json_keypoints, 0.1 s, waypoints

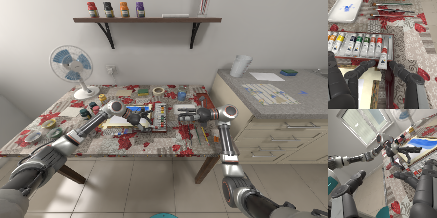R 518 -80 173, -2 100 -9, 81 -4 -58, 64, tips 0 -49 145, 23 98 133, 0 32 134, -23 98 133. L 575 90 35, 6 -71 -71, -100 -2 -6, 32, tips 0 26 145, 23 -103 129, 0 -24 147, -23 -103 129. Base. Head 0 42. Camera 134 0 571, 74 0 -67, 0 -100 0
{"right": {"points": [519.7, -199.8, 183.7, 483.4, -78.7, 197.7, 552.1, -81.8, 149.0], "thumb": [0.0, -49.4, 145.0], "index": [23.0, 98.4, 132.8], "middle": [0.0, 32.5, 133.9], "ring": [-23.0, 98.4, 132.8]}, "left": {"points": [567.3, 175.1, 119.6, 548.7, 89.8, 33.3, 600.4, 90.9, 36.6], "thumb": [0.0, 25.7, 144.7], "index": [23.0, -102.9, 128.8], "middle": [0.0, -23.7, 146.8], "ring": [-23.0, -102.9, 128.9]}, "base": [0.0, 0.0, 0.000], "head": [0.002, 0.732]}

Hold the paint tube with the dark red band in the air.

{"right": {"points": [509.8, -205.3, 178.0, 483.9, -85.4, 199.5, 535.1, -85.2, 157.2], "thumb": [0.0, -39.3, 136.9], "index": [23.0, 102.8, 128.6], "middle": [0.0, 22.6, 130.6], "ring": [-23.0, 102.8, 128.6]}, "left": {"points": [567.2, 175.2, 119.2, 548.6, 90.0, 32.9, 600.3, 91.0, 36.2], "thumb": [0.0, 25.5, 145.4], "index": [23.0, -102.8, 128.9], "middle": [0.0, -23.9, 147.0], "ring": [-23.0, -102.8, 128.9]}, "base": [0.0, 0.3, -0.001], "head": [-0.001, 0.732]}
